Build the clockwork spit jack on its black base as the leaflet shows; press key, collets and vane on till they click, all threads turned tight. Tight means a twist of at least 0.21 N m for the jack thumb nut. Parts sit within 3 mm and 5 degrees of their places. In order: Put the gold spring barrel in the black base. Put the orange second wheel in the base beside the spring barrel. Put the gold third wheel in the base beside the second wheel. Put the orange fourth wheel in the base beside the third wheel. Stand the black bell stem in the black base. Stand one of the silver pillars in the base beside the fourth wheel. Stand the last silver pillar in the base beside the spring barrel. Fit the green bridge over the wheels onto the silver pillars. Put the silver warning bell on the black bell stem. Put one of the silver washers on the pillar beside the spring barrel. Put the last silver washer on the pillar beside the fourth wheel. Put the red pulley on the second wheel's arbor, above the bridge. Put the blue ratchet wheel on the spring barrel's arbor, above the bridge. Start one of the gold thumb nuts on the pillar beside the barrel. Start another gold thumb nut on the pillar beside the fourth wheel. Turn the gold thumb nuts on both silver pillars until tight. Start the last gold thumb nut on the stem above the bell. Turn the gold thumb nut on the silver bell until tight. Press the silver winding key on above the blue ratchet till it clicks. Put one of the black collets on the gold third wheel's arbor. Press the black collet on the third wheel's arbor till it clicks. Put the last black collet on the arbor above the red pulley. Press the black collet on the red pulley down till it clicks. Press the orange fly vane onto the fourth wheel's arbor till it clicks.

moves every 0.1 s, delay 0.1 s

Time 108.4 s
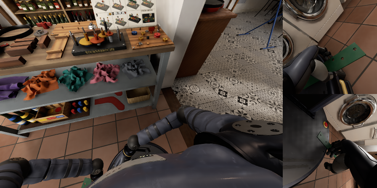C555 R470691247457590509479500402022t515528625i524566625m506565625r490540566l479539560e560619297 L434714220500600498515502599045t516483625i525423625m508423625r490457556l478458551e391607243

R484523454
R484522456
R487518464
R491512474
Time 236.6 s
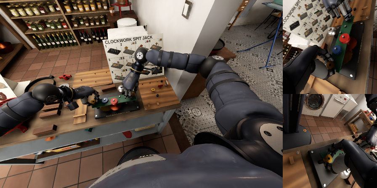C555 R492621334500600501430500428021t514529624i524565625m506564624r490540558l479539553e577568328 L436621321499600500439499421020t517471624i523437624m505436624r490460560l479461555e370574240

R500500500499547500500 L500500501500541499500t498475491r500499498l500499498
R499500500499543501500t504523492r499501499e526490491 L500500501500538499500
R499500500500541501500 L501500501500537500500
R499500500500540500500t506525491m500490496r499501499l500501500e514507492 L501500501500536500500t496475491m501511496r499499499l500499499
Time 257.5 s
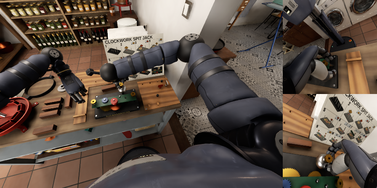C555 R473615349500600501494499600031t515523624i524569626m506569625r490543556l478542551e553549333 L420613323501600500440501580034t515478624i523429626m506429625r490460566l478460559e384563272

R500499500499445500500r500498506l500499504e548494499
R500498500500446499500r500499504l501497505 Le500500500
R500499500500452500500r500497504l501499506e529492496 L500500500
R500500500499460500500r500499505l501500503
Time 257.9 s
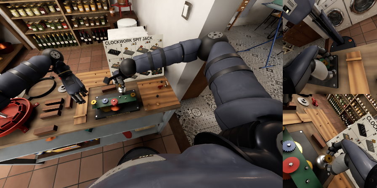C555 R473616348501600500431500572031t515524624i524570626m506570625r490541561l478539555e566547332 L420614323500600500440501580034t515478624i523429626m506429625r490460566l478460559e384562272

R500498502500464501500l500501503
R500500501500466501500
R500500501500467501500r500500502
R499499501500468500500r500500501
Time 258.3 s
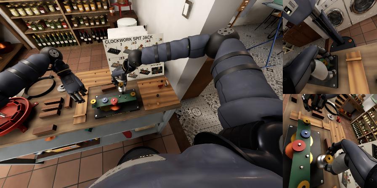C555 R473615348500600500404500527031t515524624i524570626m506570625r490540565l478540559e572545331 L420613323501600500440501580034t515478624i523429626m506429625r490460566l478460559e384563272

R499499501500466500500l501499501e496534501
R500500500500461500500e489549500
R501501500500457500500e479545499
R501500500500452501500
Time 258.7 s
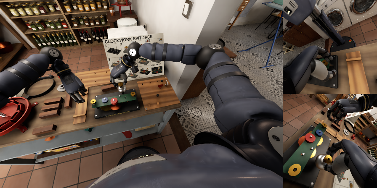C555 R473615349500600500403500474031t515524624i524570626m506570625r490540566l479539560e570559331 L420613323501600500440501580034t515478624i523429626m506429625r490460566l478460559e384563272

R500501499500448500500t500502500i499496500m500498500
R499500499501445500500t500505500i499494500m500495500
R499500500501446500500i500494500
R499499500500463500500t500504500i500496500m500495500
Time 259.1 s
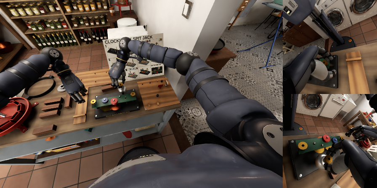C555 R473615348499600500449499414025t515526624i523566626m506567625r490540566l479539560e552566331 L420613323500600500440501580034t515478624i523429626m506429625r490460566l478460559e384563272

R500499500500485499500i500498499m500500499
R501499500501497499500t499511497i499496498m500498498r500501498l500501498
Rt500517495i499493497m500495497r500500497l501500497
R500500500501501500500t500517495m500494498
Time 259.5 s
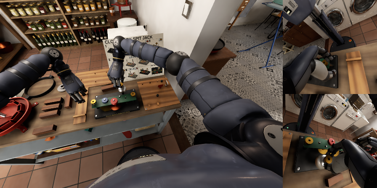C555 R473615348499600499470499405023t516527624i524564625m506565624r490540565l479539559e541565330 L420613323500600500440501580034t515478624i523429626m506429625r490460566l478460559e384563272

R499500500501518499500t500517495i499492498m500493498r500500497l501500497e521498503
R499499500501540499500r500500497
R500499500500552500500m499493498l500500498
R500500500500554501500r500500497l500500498e555499500
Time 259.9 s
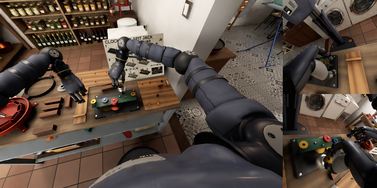C555 R473615349501600500436501423021t515528624i524564625m507565624r490540561l479540555e550565332 L420613323501600500440501580034t515478624i523429626m506429625r490460566l478460559e384563272

R500499500500551501500
R500499500500546500500t502516496r500501497l500501498e536484498
R500500501500542500500
R500500501500539500500
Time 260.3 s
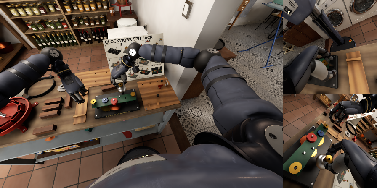C555 R473615348501600500401501484021t514528624i524563625m506565625r490540558l479540553e570562331 L420613323501600500440501580034t515478624i523429626m506429625r490460566l478460559e384563272

R500500501500537501500t503516495r500501498l500501498e509477500
R501500501500536500500
R501500500499536499500
R501500500499538500500i498491497m500492497r499502499l500501499
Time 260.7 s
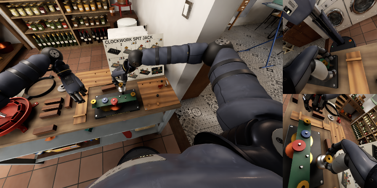C555 R473615348500600500407500538021t515529624i524564625m506566625r490541556l478541551e574554331 L420613323501600500440501580034t515478624i523429626m506429625r490460566l478460559e384563272

R501500500500541500500
R501500500500547500500
R500500500500552499500e462506504
R500500500500555499500
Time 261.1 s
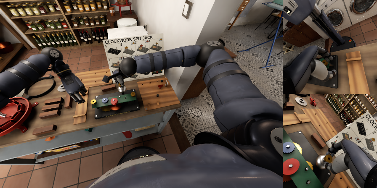C555 R473615348499600500448500586021t516529624i524565625m506566625r490543556l478542550e568556332 L420613323501600500440501580034t515478624i523429626m506429625r490460566l478460559e384563272

R500500500500556499500e449507500
R501500500500555499500
R501500500500555499500e451505494
R501500499499555499500e451489492
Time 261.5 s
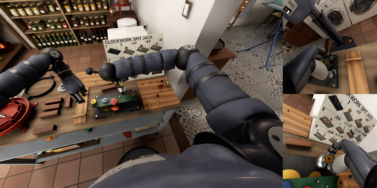C555 R473616349500600500527500596021t516528624i523564625m506565624r490543556l478542550e549559332 L420614323501600500440501580034t515478624i523429626m506429625r490460566l478460559e384563272

R501500499500548499500t501510498i499494499m500495499e459478492
R501500499501528500500t500502500i500499500m500499500e478482495
R501499499500502500500t500499500i500501500m500501500e496485500
R501500500499474500500t500498500i500502500m500502500e515479504
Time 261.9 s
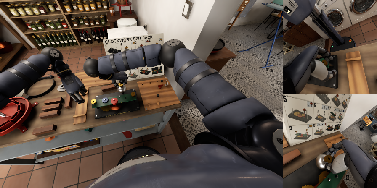C555 R473615349500600500572499570024t516527624i524565625m506566625r490543556l478542550e533551330 L420613323501600500440501580034t515478624i523429626m506429625r490460566l478460559e384563272

R501501499500454500500t500497500i500503500m500503500
R501500499500446501500
R501499500500445501500m500501500
R500499500500445500500r500499501l500499501
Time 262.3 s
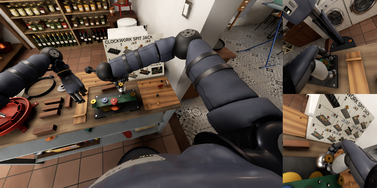C555 R473616349500600500516500599029t516524624i524568626m506569625r490543556l478542550e543546332 L420613323501600500440501580034t515478624i523429626m506429625r490460566l478460559e384563272

R500499500500445500500t499500500i500501500m500501500r500499502l501497503
R500499500500445501500r500498506l500499504e546495498
R500499500500448501500t499500500i500501500r500499504l501498504
R500499500500455501500l501499505
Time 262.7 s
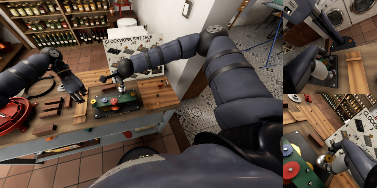C555 R473615348501600500439500580030t515524624i524569626m506570625r490541560l478540554e563543332 L420613323501600500440501580034t515478624i523429626m506429625r490460566l478460559e384563272

R500499501499462501500r501498503l501500503
R500500501499466501500r501498503l500500503e509493498
R499499501500468501500r500499503l500500502
R499499502501469501500e502513501
